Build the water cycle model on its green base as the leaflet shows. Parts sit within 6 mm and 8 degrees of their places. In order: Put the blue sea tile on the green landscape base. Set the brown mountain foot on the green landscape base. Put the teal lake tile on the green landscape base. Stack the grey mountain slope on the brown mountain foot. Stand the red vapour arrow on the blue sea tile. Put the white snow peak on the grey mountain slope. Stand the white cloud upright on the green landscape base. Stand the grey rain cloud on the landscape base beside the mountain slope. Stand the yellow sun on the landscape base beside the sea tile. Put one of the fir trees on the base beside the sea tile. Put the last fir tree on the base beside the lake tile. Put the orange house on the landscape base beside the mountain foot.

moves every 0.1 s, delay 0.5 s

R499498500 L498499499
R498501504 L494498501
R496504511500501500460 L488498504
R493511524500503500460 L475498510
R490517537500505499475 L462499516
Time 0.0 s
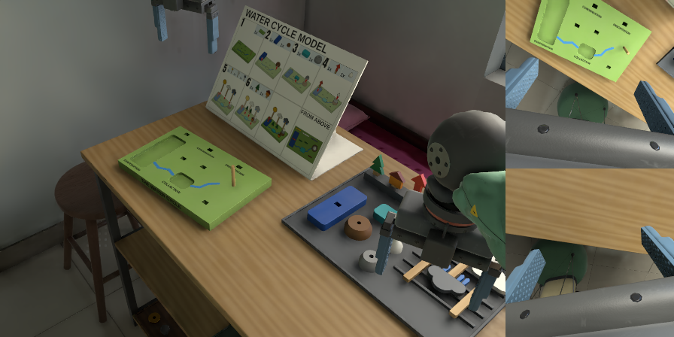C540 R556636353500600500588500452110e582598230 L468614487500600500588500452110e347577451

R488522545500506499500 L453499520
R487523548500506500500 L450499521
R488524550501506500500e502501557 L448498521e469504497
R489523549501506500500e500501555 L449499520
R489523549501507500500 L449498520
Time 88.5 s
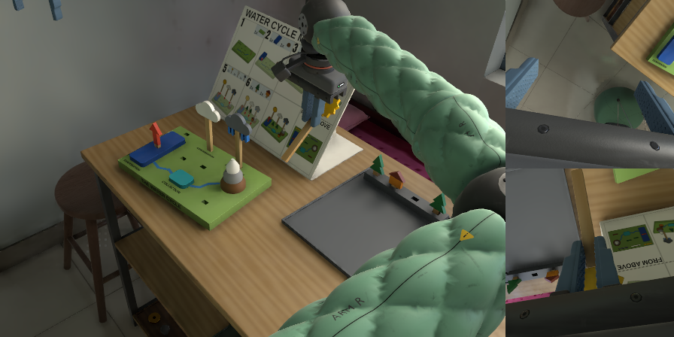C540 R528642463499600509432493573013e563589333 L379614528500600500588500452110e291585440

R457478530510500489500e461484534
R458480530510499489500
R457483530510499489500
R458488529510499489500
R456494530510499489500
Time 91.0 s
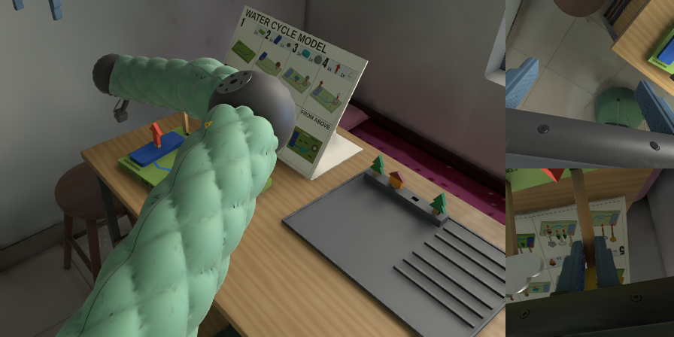C540 R458664516553563557427500568013e499591385 L379614528500600500588500452110e291584441

hold
hold
hold
R501500498
R501502498
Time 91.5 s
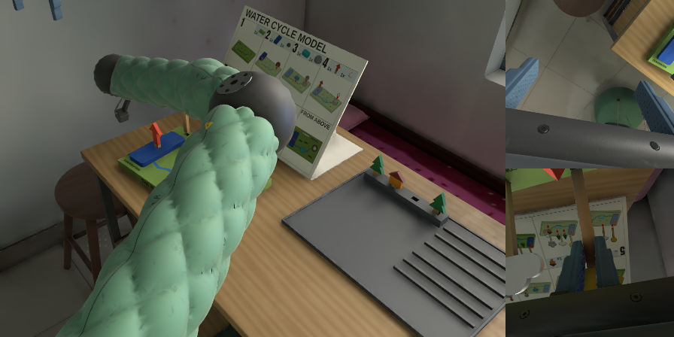C540 R458665516553563557427500568013e499591385 L379614528500600500588500452110e291584441

R500503498
R500504498
R500504498
R501504498
R501504499
R500504499
R500503498
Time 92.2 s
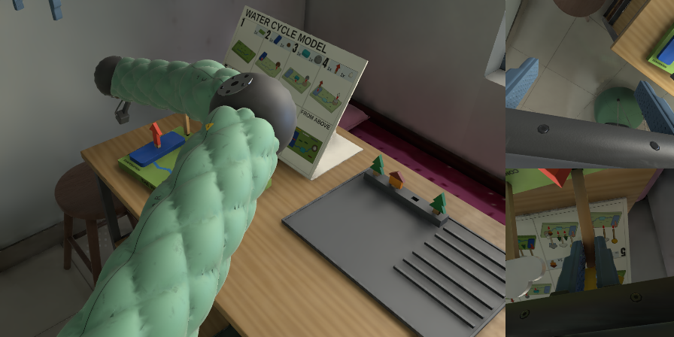C540 R458666516553563557427500568013e500592385 L379614528500600500588500452110e291584441

R500503498500500500511
hold
R501500499
hold
hold
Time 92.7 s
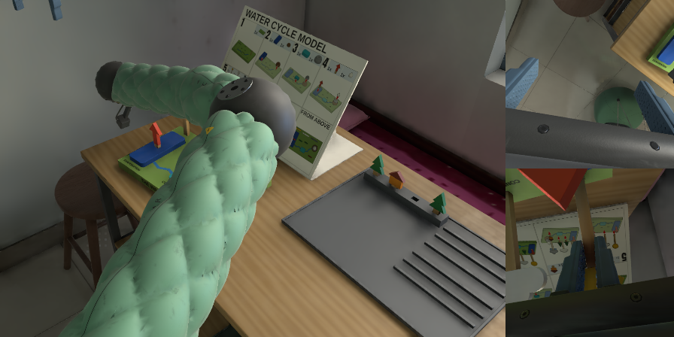C540 R458669516553563557427500568013e499594386 L379614528500600500588500452110e291584441

hold
hold
hold
hold
R500498498
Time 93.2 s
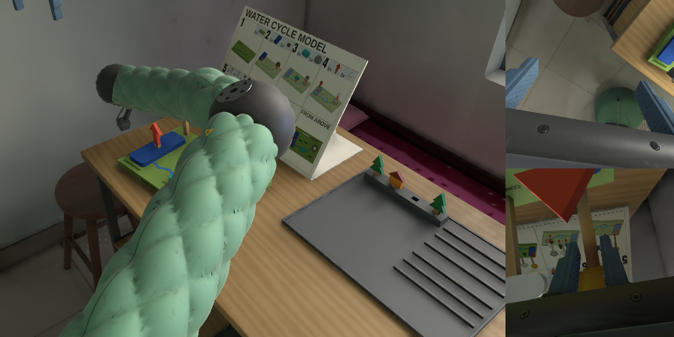C540 R458670516553563557427500568024e499595386 L379614528500600500588500452110e291584441

hold
R499498498
hold
hold
hold
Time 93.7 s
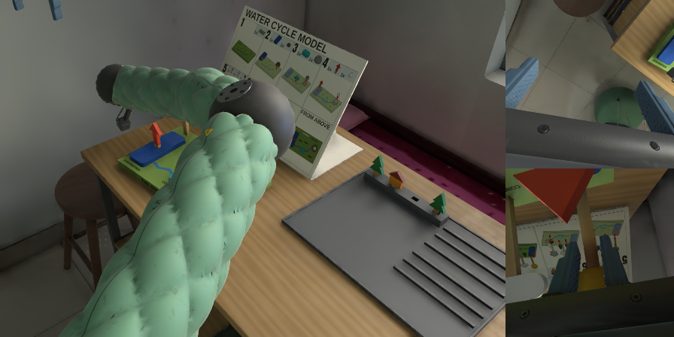C540 R458670516553563557427500568024e499595386 L379614528500600500588500452110e291584441

hold
hold
R496493493
R492485488500500500514
R488469484
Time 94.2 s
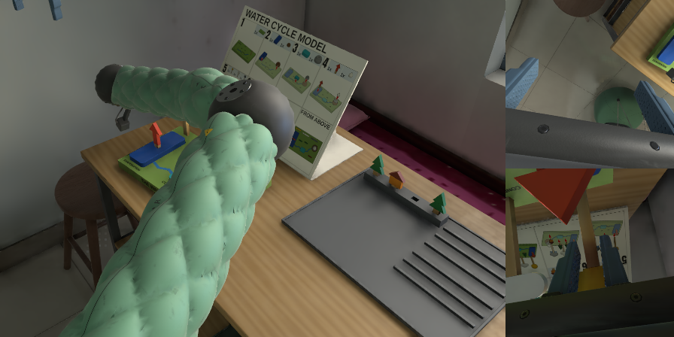C540 R458670516553563557427500568024e499595386 L379614528500600500588500452110e291584441

R488457484e497480498
R494450488498498499500e498477497
R506452492495496497500e502479495
R526460492488489493500e513481491
R542469488480481489500e524480485
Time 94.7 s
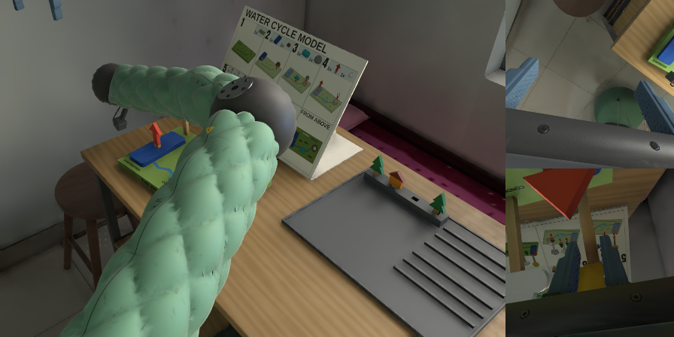C540 R456668514553563557427500568024e500593385 L380615529500600500588500452110e291584441

R554479485476476487500e531483481
R558484484474472486500
R558490483473470486500
R557492484474469486500
R556496484475469487500
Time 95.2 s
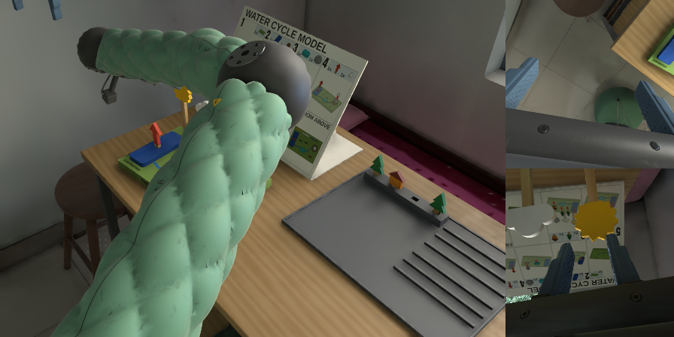C540 R457646509552565556422509562038e505577380 L379614528500600500588500452110e291584441

R558496484476468488500
R558497483477467490500
R559498483477465491500
R558499483478464491500
R557500483479464492500e518513489
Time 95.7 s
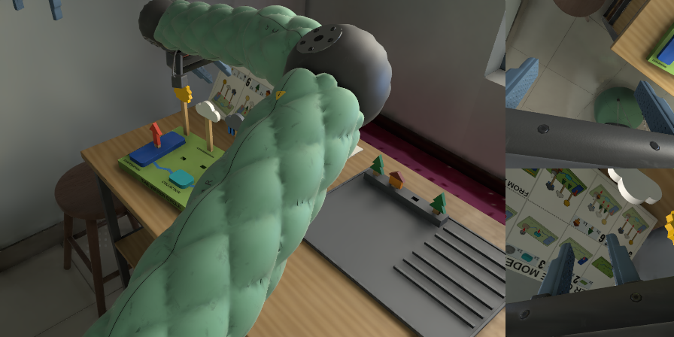C540 R486639501543578546411546505038e524568367 L379614528500600500588500452110e291584441

R557502483480464493500e517515489
R557504483481463494500e516519492
R556507484482462496500e514523494
R558510483482461497500
R557516483484462498500
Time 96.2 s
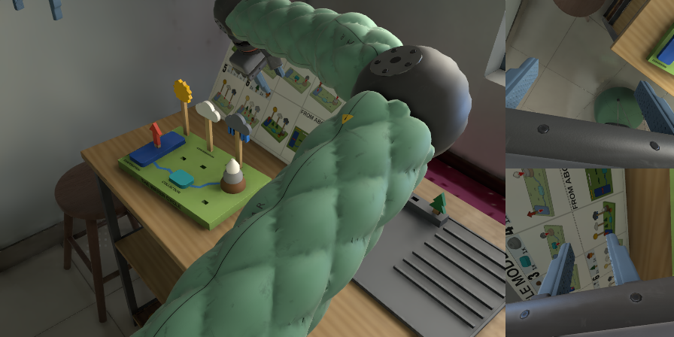C540 R515639492533588535439548437038e540568354 L380614528500600500588500452110e291584441

R555521484485462498500
R553531484487463499500
R546538486489467500500
R536547488492475501500
R524550492495483501500
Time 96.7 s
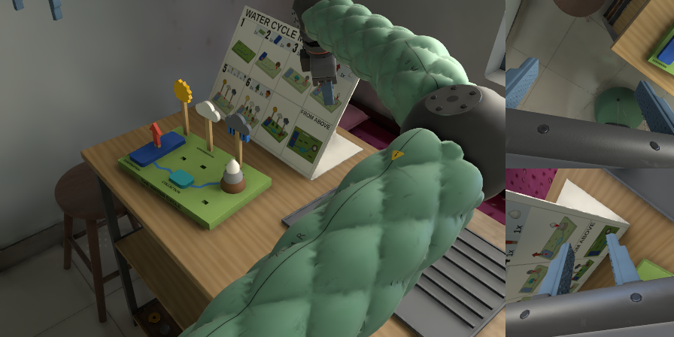C540 R545643483522595521499522402038e551575345 L379614528500600500588500452110e291585440

R512540495497491500500
R504524498
R500510498500499499500
hold
hold
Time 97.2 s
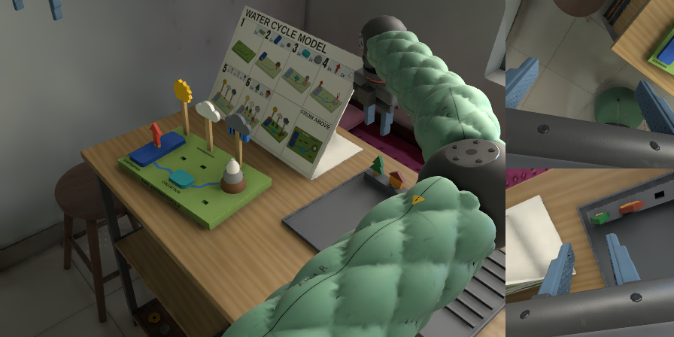C540 R570660476512599510555502417038e556590343 L379614528500600500588500452110e290585440

R500498499
Re490506513
hold
R500500499
R500506498
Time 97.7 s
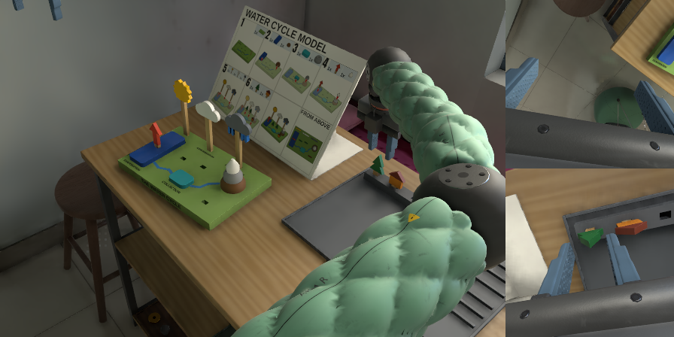C540 R573673475511599508562500422038e557597344 L379614528500600500588500452110e290585440

R500513498
R501518499
R501519499
R500515499
R499509498
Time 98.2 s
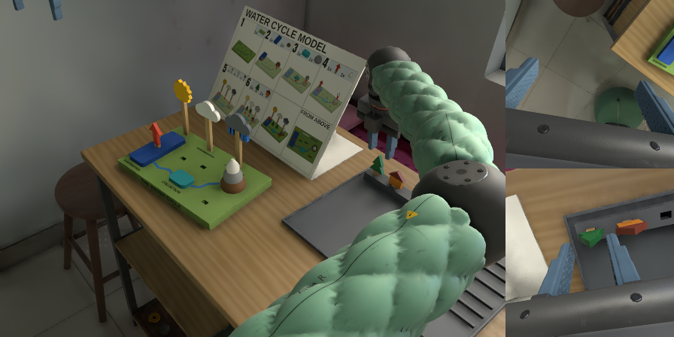C540 R573673475511599509562500422038e556596344 L379614529500600500588500452110e290585440

hold
R500499498
hold
R501499499500500501480
hold
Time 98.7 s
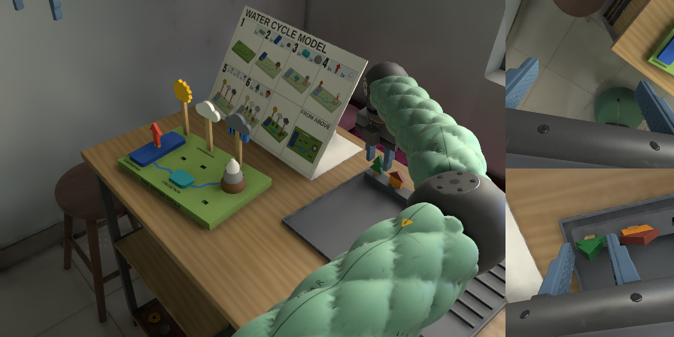C540 R573682475511599508562500422038e556601345 L380614529500600500588500452110e290585440

hold
hold
R500498498
hold
R500494498
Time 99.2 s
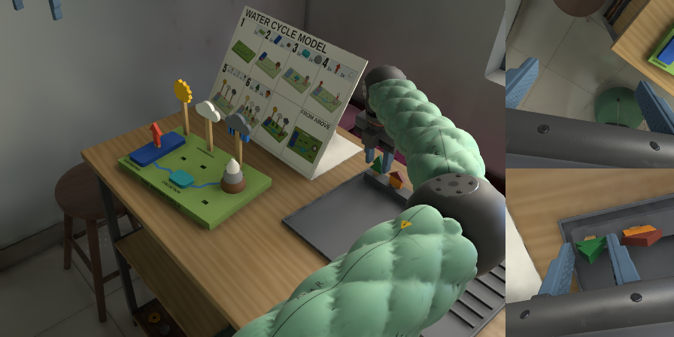C540 R573683475511599509562500422038e556601345 L379614528500600500588500452110e290585440

R500486498
R499473499
R497458499
R493449499500499500500
R488445500e489478508
R480447501
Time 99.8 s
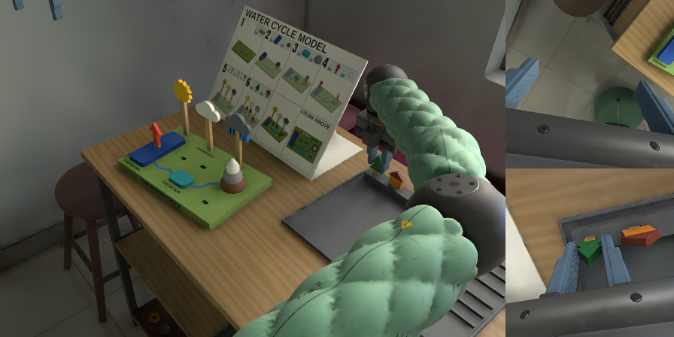C540 R573682475510599508562500422026e556601345 L379614528500600500588500452110e290585440

R472450502500499500500
R465456503500499500500
R460463503500498500500
R455469504
R452474504500498500500
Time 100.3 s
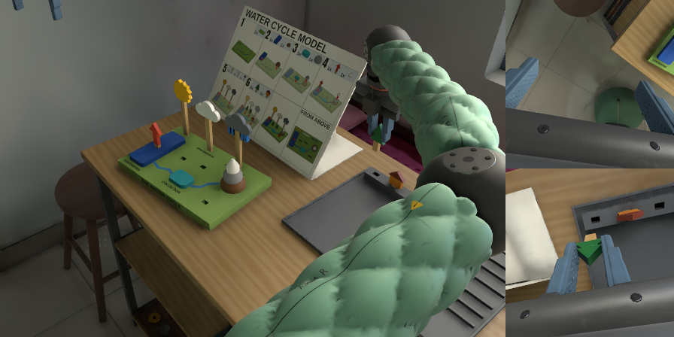C540 R570660476510599509563500422026e556591343 L379614528500600500588500452110e290585440

R447480505500498500500
R446485505500498500500e477494522
R445489505500498500500e476495523
R445492505500498500500e475498524
R445496505500498501500e475502525
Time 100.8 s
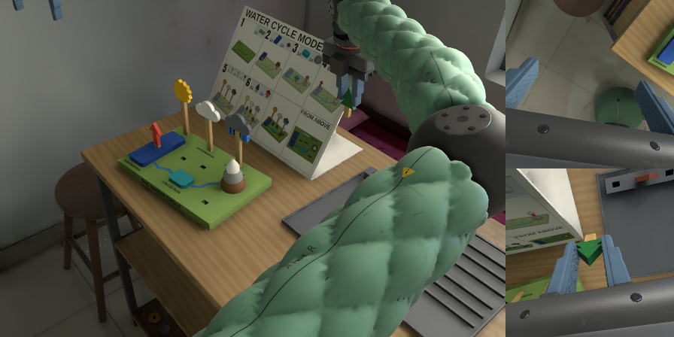C540 R550640478511599509565500424026e552579345 L379614528500600500588500452110e291585440

R445498505500498501500
R446500505500498500500
R445503505500498500500
R445507505500498500500
R446510505500498501500
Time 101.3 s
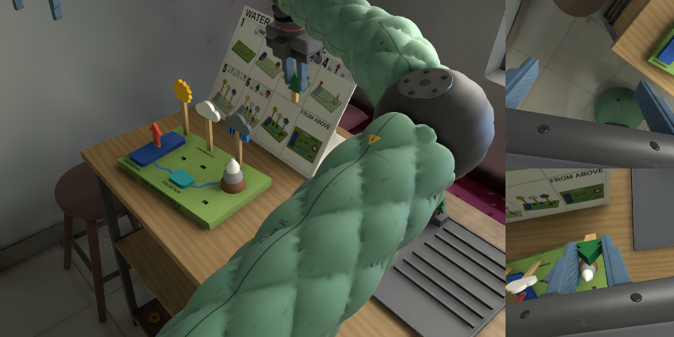C540 R521634483511599509568500426026e544572351 L379614528500600500588500452110e291584440

R447516505501498501500e469511526
R450521504501498500500e469514526
R453527504500498500500e469520526
R457533503
R465539503500499500500
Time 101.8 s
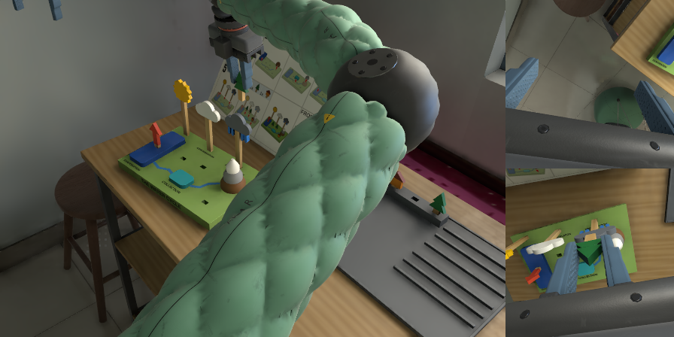C540 R492637487510599509570499429026e533572361 L379614529500600500588500452110e291584441

R472545502501499500500
R479549501
R487550500
R493542499
R498530499500499500500
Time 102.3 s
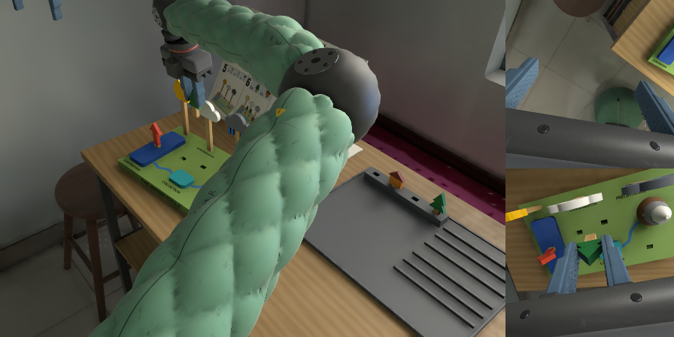C540 R468651490510599510572500431026e521576371 L379614529500600500588500452110e291584441

R500516499
R500506498
hold
hold
hold
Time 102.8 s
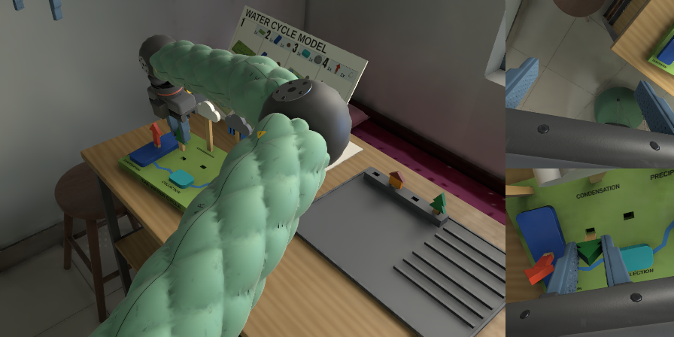C540 R459676491510599510573500432026e516590377 L380614529500600500588500452110e291584441

R500499499
R500501500
R500502500501500501500
R500503499
R501504498
R500504498e490510507
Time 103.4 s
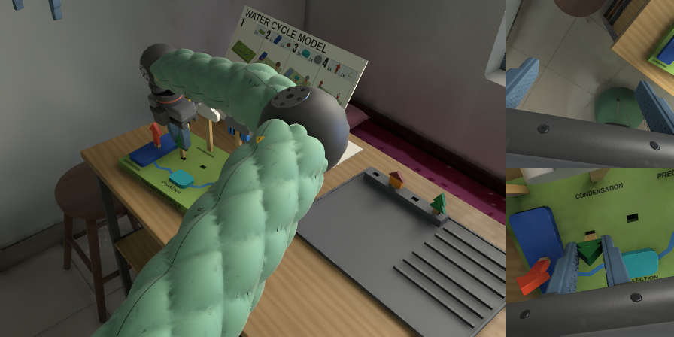C540 R459679491510599510573500432026e516592378 L379614528500600500588500452110e291584441

R500504499e489508507
R500504499e490509506
R500504498e491513507
R500504498
R500502498500500500511
